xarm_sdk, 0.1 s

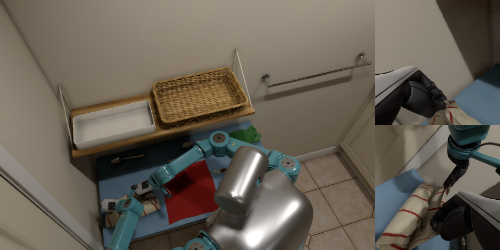R 504 200 116, 17 -7 -98, 50 87 3, 0, tips 14 49 120, 21 52 124, 3 55 124. L 565 347 127, 40 -12 -91, -61 -78 -16, 0, tips 14 -40 124, 22 -47 125, 3 -47 125. Base. Camera -86 397 1386, 48 -39 -79, -67 -75 -3
right.set_servo_cartesian([504.1, 200.4, 116.0, 178.5, 10.6, 149.7])
right.set_gripper_position(0)
right.move_thumb(13.7, 49.0, 120.3)
right.move_index(21.0, 51.7, 123.6)
right.move_middle(3.0, 55.3, 123.7)
left.set_servo_cartesian([565.3, 346.9, 127.4, -169.9, -22.8, -41.8])
left.set_gripper_position(0)
left.move_thumb(13.7, -39.8, 123.7)
left.move_index(21.7, -47.2, 124.6)
left.move_middle(3.5, -47.2, 125.4)
base.move(0.0, 0.0, 0.0)

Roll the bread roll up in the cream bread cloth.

right.set_servo_cartesian([491.2, 206.5, 112.1, 178.8, 11.7, 151.2])
right.move_thumb(19.9, 73.8, 105.3)
right.move_index(19.5, 32.9, 113.6)
right.move_middle(4.5, 44.5, 118.7)
left.set_servo_cartesian([550.8, 352.4, 123.1, -168.9, -25.9, -42.3])
left.move_thumb(20.7, -75.5, 103.5)
left.move_index(17.3, -23.0, 110.9)
left.move_middle(5.3, -33.3, 117.1)
